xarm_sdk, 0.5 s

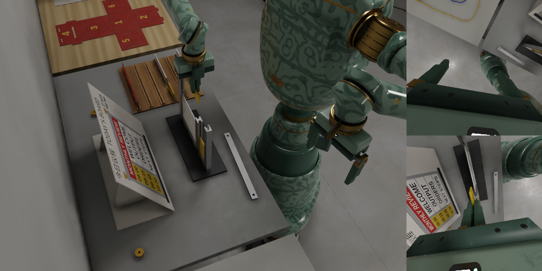R 433 -68 301, -1 0 -100, -98 21 1, 3. L 380 420 440, 0 1 -100, 0 -100 -1, 110. Base. Camera 903 705 1155, -35 -54 -77, -84 55 0
right.set_servo_cartesian([433.0, -68.0, 300.6, 179.7, -0.3, -102.3])
right.set_gripper_position(23)
left.set_servo_cartesian([380.2, 420.0, 439.6, -179.7, -0.3, 0.1])
left.set_gripper_position(850)
base.move(0.0, 0.0, 0.0)

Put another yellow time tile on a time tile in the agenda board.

right.set_servo_cartesian([444.6, -2.3, 276.4, 179.9, 0.2, -102.3])
right.set_gripper_position(0)
left.set_servo_cartesian([380.0, 420.1, 439.6, -179.8, -0.3, 0.1])
base.move(0.1, 0.2, 0.0)
